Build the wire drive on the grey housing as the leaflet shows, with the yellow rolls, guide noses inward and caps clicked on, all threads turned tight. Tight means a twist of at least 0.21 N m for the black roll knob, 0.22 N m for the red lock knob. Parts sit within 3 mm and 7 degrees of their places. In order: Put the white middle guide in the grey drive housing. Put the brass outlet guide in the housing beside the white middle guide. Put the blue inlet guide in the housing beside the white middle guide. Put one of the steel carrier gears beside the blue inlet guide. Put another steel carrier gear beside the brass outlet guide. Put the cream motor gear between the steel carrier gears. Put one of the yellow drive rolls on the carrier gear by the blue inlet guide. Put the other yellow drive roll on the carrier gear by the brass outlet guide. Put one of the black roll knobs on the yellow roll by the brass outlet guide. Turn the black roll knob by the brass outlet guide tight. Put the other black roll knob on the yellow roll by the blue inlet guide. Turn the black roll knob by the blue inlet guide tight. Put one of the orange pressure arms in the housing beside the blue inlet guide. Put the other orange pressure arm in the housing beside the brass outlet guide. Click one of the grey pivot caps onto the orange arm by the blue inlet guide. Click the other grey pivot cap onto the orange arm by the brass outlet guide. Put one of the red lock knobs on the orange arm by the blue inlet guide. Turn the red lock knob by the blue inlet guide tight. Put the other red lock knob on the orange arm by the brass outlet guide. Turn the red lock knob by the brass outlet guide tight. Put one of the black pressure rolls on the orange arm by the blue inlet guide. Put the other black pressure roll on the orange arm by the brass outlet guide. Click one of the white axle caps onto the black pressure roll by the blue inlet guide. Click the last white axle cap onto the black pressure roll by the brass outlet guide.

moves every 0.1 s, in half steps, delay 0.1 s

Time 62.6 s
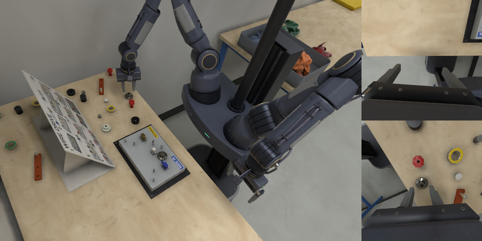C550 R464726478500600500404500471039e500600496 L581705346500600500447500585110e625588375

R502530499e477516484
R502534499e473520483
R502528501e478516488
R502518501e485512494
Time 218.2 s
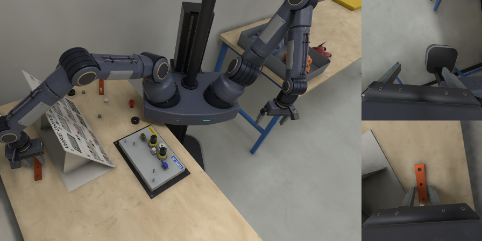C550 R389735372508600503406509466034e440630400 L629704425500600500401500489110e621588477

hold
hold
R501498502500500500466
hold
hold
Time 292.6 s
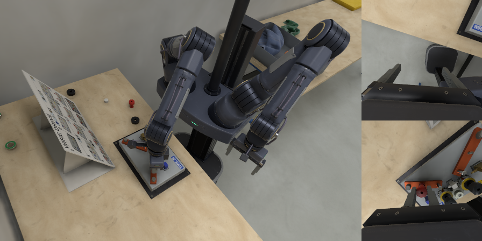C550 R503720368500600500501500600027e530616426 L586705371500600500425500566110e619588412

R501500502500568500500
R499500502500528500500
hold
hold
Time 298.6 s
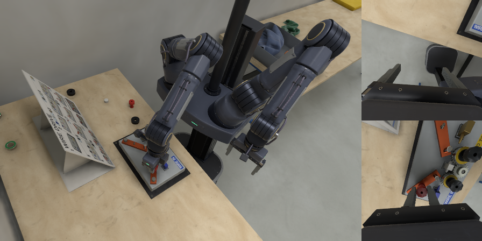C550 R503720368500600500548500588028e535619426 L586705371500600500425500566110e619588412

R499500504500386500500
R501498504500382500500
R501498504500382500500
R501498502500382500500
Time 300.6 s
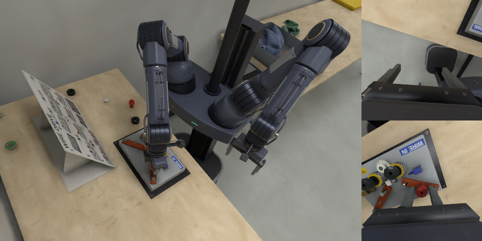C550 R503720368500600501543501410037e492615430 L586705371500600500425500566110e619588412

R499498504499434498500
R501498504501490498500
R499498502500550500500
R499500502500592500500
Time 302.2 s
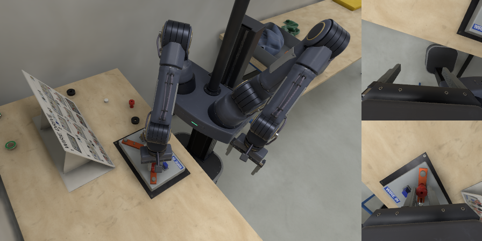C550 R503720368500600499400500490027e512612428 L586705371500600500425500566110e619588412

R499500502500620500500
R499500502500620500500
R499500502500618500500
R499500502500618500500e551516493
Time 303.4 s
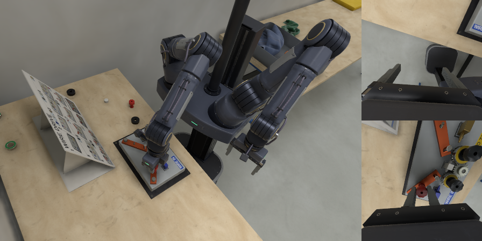C550 R503720368500600500552500585027e535619426 L586705371500600500425500566110e619588412

R499500502500494500510
R499500502500482500500
R499500502500444500500e487494501
R499500502500404500500
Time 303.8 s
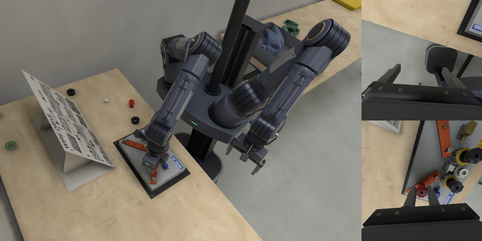C550 R503720368500600500545500590027e535618426 L586705371500600500425500566110e619588412

R499500504500384500500
R501498504500382500500
R501498504500382500500
R499498502500382500500
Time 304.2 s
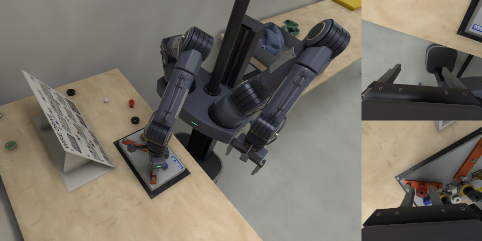C550 R503721368500600500467500594037e528615426 L586705371500600500425500566110e619588412

R499498502500380500500
R499498502500384500500
R501498502500382500500e460494504
R501498502500384500500
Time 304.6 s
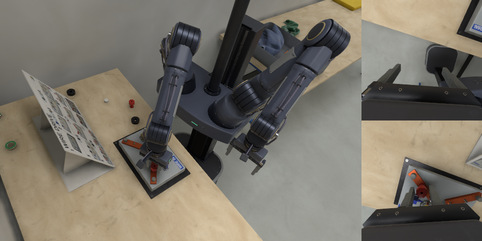C550 R503721368500600500408500538037e517613427 L586705371500600500425500566110e619588412

R501498502500382500500
R499498502498384499500
R499500504500384500500
R499498504500384500500e460504502
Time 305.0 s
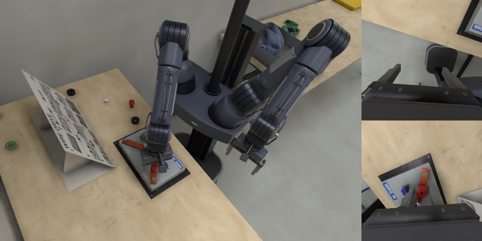C550 R503721368500600499410500457037e508612428 L586705371500600500425500566110e619588412

R499498502500382500500
R499498502500382500500
R499500504500382500500
R501500504500382500500
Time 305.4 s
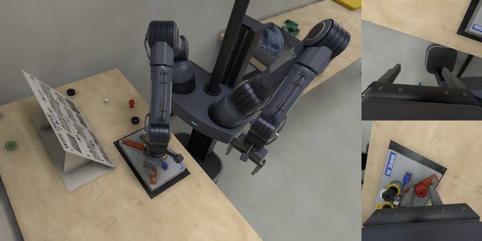C550 R503721368500600500472500404037e500613429 L586705371500600500425500566110e619588412

R501498504500384500500
R499498502500382500500
R499498502501380498500e465514501
R499500502501388498500
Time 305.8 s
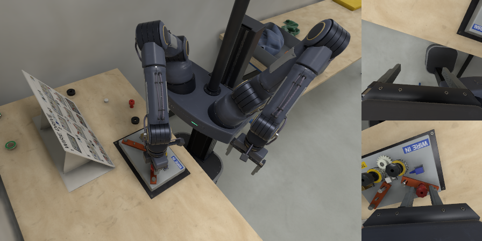C550 R503721368500600501552501415037e491615430 L586705371500600500425500566110e619588412

R499500502498430499500
R499500504498472499500
hold
R501498502500500500500
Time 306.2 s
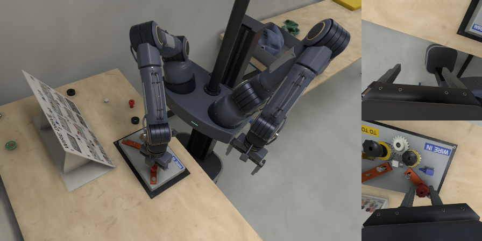C550 R503721368500600500583500444037e487617430 L586705371500600500425500566110e619588412

R499498502500502500482
R499498502500506500500
R499498504500518500500
R501498502500550500500
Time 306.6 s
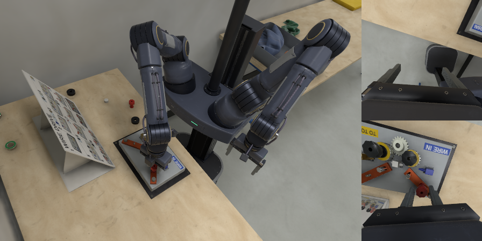C550 R503721368500600501581500442037e487617430 L586705371500600500425500566110e619588412

R501500502500584500500
R499500502500600500500
R499500502500606500500
R499500502500606500500
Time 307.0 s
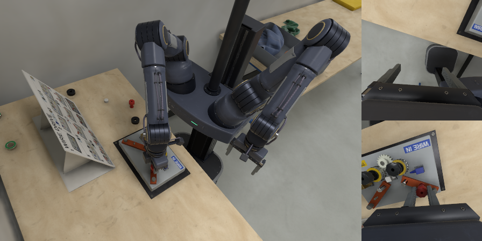C550 R503721368501600500535500407027e491615430 L586705371500600500425500566110e619588412

R499500502500604500490
R499500502500604500500e544492497
R499500502502606501500
R499500502502608501500
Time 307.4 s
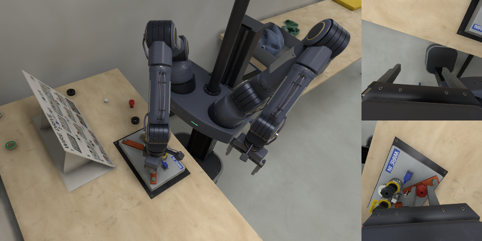C550 R503721368501600500463500407027e498613429 L586705371500600500425500566110e619588412

R499500502500606500500
R499500502500604500500
R499500502500606500500
R499500502500606500500
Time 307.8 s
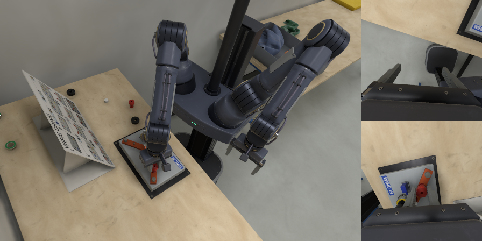C550 R503721368501600500409500458027e507612429 L586705371500600500425500566110e619588412

R499500502500602500500
R499500502500584500500
R499500502500564500500
R499500502500552500500
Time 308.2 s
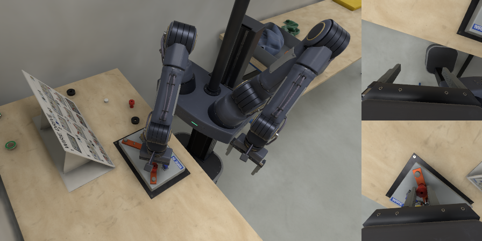C550 R503721368500600499402501522027e514612428 L586705371500600500425500566110e619588412

R499500502500550500500e528504495
R499500502500550500500
R499500502500550500500
R499500502500550500500
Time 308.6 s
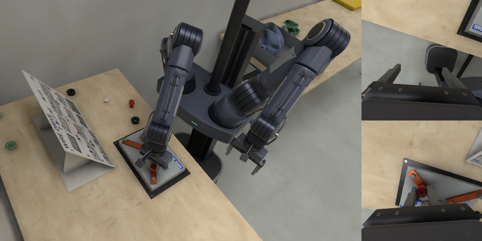C550 R503721368500600499417501555027e519613427 L586705371500600500425500566110e619588412

R499500502500550500500
R499500502500550500500
R499500502500548500500
R499500502500538500500
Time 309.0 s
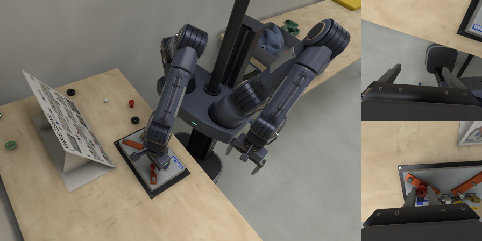C550 R503721368500600499441501581027e523614427 L586705371500600500425500566110e619588412

R499500502500526500500
R499498502500490500500
hold
hold
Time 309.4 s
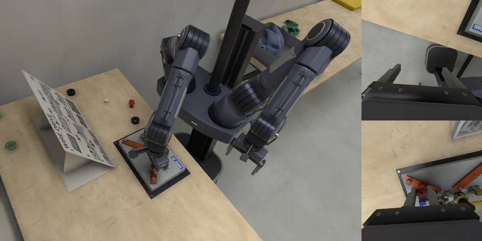C550 R503721368500600500447500585027e524614427 L586705371500600500425500566110e619588412

hold
hold
R499498502498508499500
R499498502498516499500
R501498502500522500500
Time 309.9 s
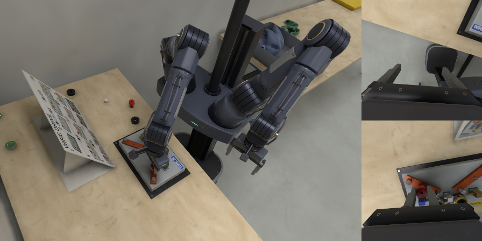C550 R503721368500600499448500586027e524614427 L586705371500600500425500566110e619588412

R501498502500522500500
hold
hold
hold
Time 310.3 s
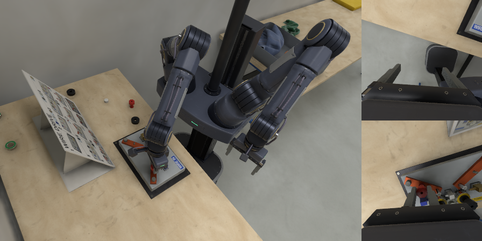C550 R503721368500600500457500590027e525614427 L586705371500600500425500566110e619588412

R499498502498504499510
R499498502498504499509
hold
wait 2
R499498504500502500500
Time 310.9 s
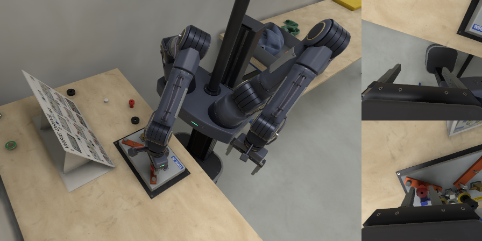C550 R503721368500600499458501591036e525614427 L586705371500600500425500566110e619588412

R499490504
R501474504
R498450508500498500500
R495430519500494500500
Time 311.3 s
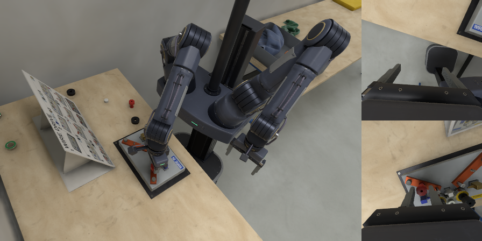C550 R503717368500600499459500591036e525613428 L586705371500600500425500566110e619588412

R485434544500484500510
R474458578500470500500
R462486606500460500500
R456500621500454500500e460446566
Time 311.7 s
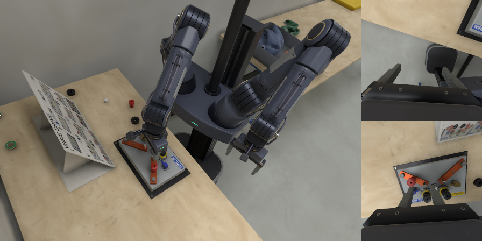C550 R499707379500600499445501584046e523603437 L586705371500600500425500566110e619588412

R454506631500452500500
R454508629502452501500
R453508632502450501500
R454506631502450501500
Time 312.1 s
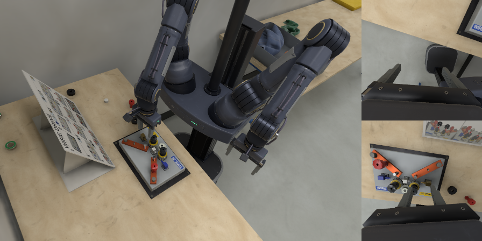C550 R490708405500600499421501561046e513592452 L586705371500600500425500566110e619588412

R453506632502450501500
R454508631500450500500
R454508629500452500500
R454508631502452501500
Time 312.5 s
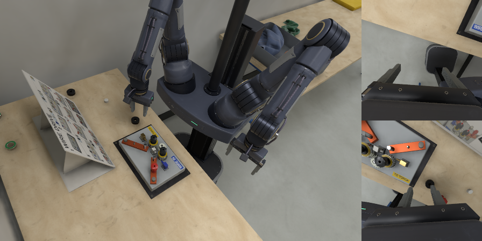C550 R481710431501600499404501528046e501587469 L586705371500600500425500566110e619588412

R456510623502454501500
R461514612502456501500
R467528588501466502500
R478548560501478502500
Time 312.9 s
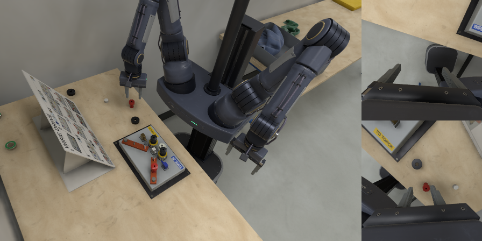C550 R473712456501600499400501496046e492585487 L586704371500600500425500566110e619588412

R488552530502490501500
R495540513502496501500
R497522503
R501510502
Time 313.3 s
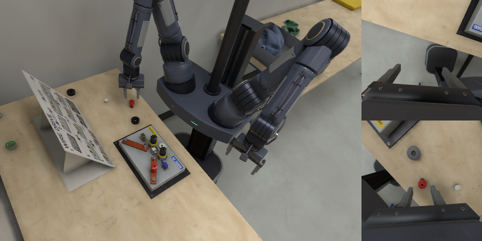C550 R470722461501600500401501489046e485588481 L586705371500600500425500566110e619588412

hold
hold
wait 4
R500500500
hold
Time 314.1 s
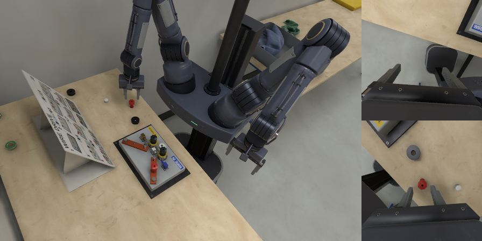C550 R470722461501600500401501489046e484589479 L586705371500600500425500566110e619588412

hold
R500498500
hold
R500500500
R499510502499498502500
R499522502
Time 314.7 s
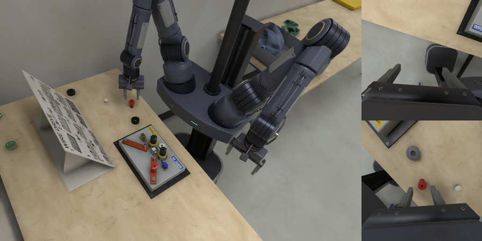C550 R470722461501600500401501489046e484589479 L586705371500600500425500566110e619588412

R500532500500498500500
R500538500500498500500
R500532500
R499520502
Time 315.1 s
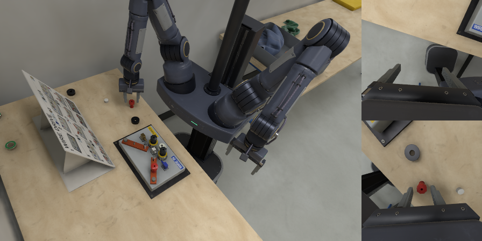C550 R470729461500600500401500488046e479593472 L586705371500600500425500566110e619588412

R499508502
hold
hold
R502500501498500499469
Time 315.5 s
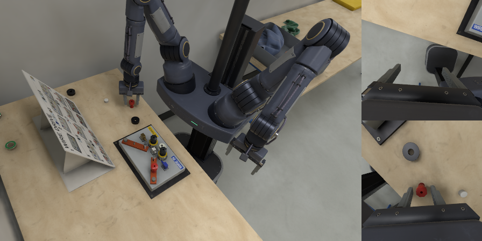C550 R470731461500600500401500487046e477595469 L586705371500600500425500566110e619588412

hold
R501500502500500500500
hold
hold
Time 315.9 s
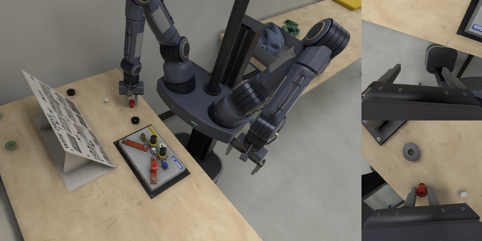C550 R470732461500600500401500487027e476595469 L586705371500600500425500566110e619588412

hold
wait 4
R499484502
R501464498500498500500
R503442488500488500500
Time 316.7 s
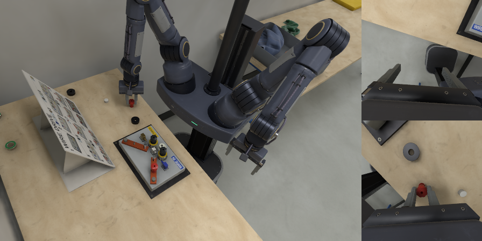C550 R470730461500600500401500487027e477595470 L586705371500600500425500566110e619588412

R507432475500474500500e561462561
R510442453500452500500e543476540
R514460431500432500500e520490509
R514474421500422500500
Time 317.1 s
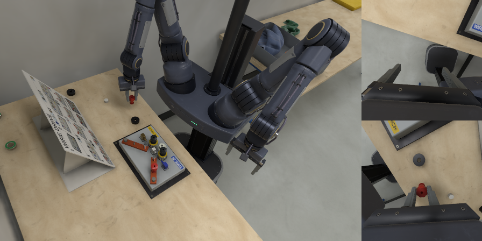C550 R471718454500600500407500464027e487588481 L586704371500600500425500566110e619588412

R515480419500422500500
R514480421500422500500
R515480419498422499500
R515480419498422499500
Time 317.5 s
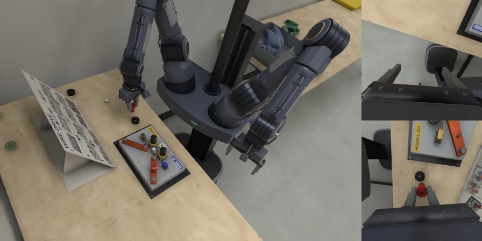C550 R474713436500600501441500419027e487588477 L586705371500600500425500566110e619588412

R515480419498422499500
R515480417500420500500
R514480421500422500500
R514480421500420500500
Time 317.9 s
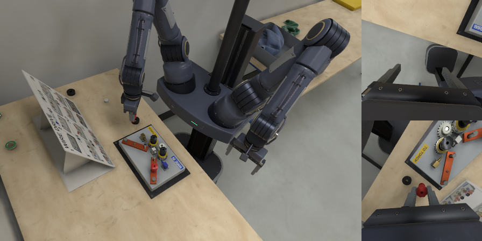C550 R477710419500600501493501400027e484591471 L586705371500600500425500566110e619588412

R514480421498422499500e489518462
R515488427498428499500e492520459
R513498435498436499500
R510524455498454499500
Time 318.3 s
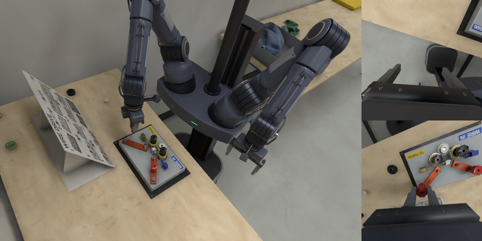C550 R480707404500600500545500411027e482595463 L586705371500600500425500566110e619588412

R505542474500474500500
R503542490500488500500
R501530498
R501514502
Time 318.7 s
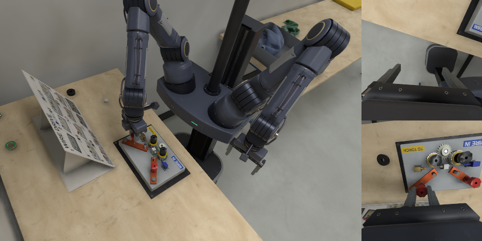C550 R480714398500600501560500420027e479600454 L586705371500600500425500566110e619588412

hold
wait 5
R499500502
R499504504
R499508504
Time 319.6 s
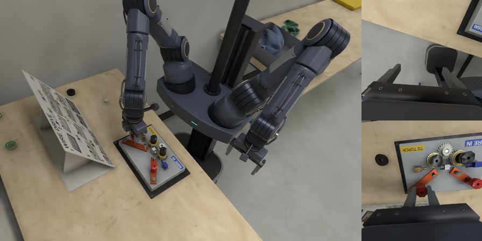C550 R480715398500600500560500420027e479601453 L586705371500600500425500566110e619588412

R501510504
R499510502
R499508502
R499508502
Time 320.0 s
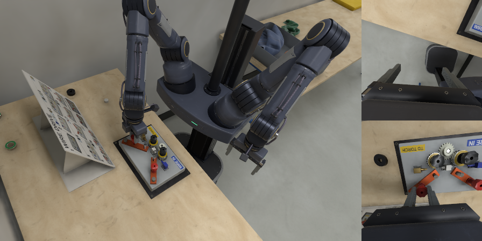C550 R480717398500600501560500420027e478602452 L586705371500600500425500566110e619588412

R501508502
R501506502
hold
hold
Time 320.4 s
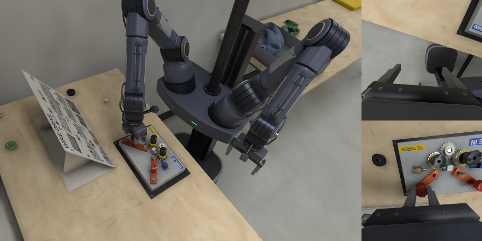C550 R480719398500600500560500420027e478603451 L586705371500600500425500566110e619588412

hold
hold
R501500504
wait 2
R501500504500506500500
R501500504500518500500
R501500504500554500500
R501500504500590500500
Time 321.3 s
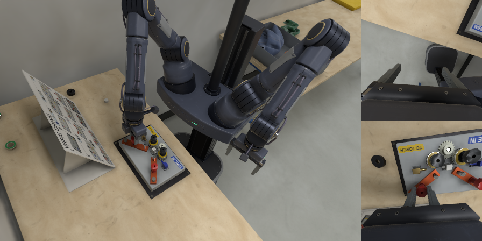C550 R480719398500600500556500417027e479602451 L586705371500600500425500566110e619588412

R501500504500610500500
R501500504500614500500e546490483
R501500504500616500500
R500500506500618500500
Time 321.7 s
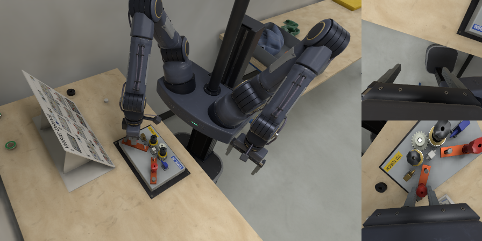C550 R480719398500600500490500400027e485601449 L586705371500600500425500566110e619588412

R500500506500618500500
R500500506502616501500
R500500506502616501500
R500500506502616501500e553500479
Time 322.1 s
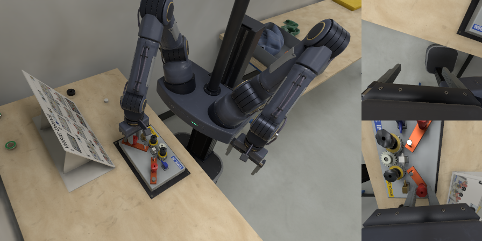C550 R480719398500600500420500440027e494599446 L586705371500600500425500566110e619588412

R500500506502618501500
R500500506502618501500
R502500507502616501500
R502500507502616501500
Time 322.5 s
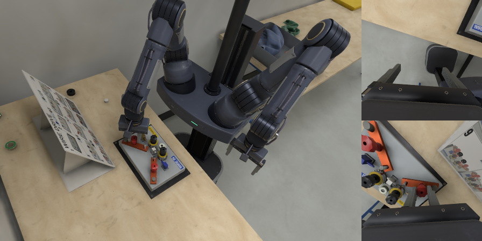C550 R480719398500600499401500517027e504600442 L586705371500600500425500566110e619588412

R502500507502614501500e553514479
R502500507502618501500
R502500507500616500500
R502500507501618498500e554522477
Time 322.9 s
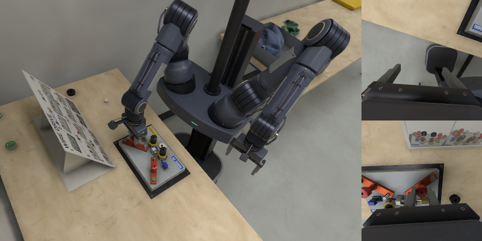C550 R480719398500600500444500583027e514602438 L586705371500600500425500566110e619588412

R502500507501616498500
R503500505500614500500
R503500505500616500500
R503500505501608498500
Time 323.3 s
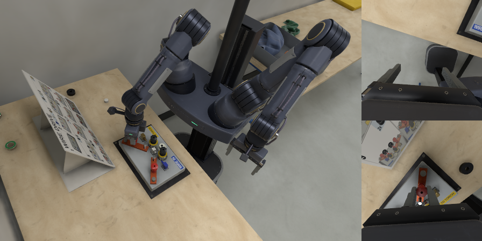C550 R480719398500600500523500597027e524606434 L586705371500600500425500566110e619588412

R503500505500572500500
R503500505500530500500
hold
hold
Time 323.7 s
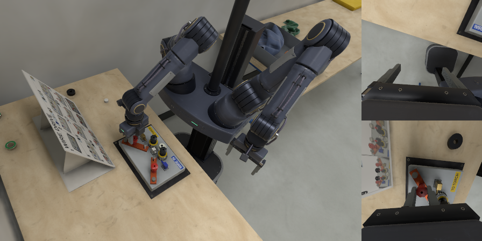C550 R480719398500600500567501574027e530609432 L586705371500600500425500566110e619588412

R499498502
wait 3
R501500504500494500510
R503500505500482500500
R503500505501446498500
